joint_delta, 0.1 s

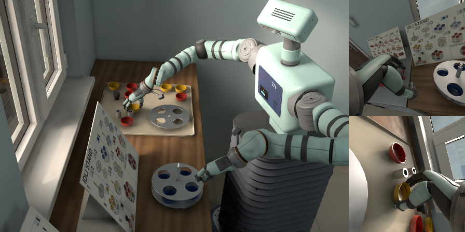R joints 38 68 -40 96 54 -63 46, 559 -402 29, 5 -31 -95, 99 16 0, 52, tips 13 6 105, 18 71 105, 4 72 105. L joints 81 108 -76 130 81 -47 92, 469 313 233, 12 -35 -93, -97 -24 -4, 26, tips 14 -13 91, 13 -66 91, 5 -36 62. Torso joints 220. Base. Camera 841 1094 1070, -25 -77 -58, -96 28 5

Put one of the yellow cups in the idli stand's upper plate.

R501503501504505497501483t500513499i500491499m500495499 L500500500500500500500501t500500500i499500500m500499499 B500500500
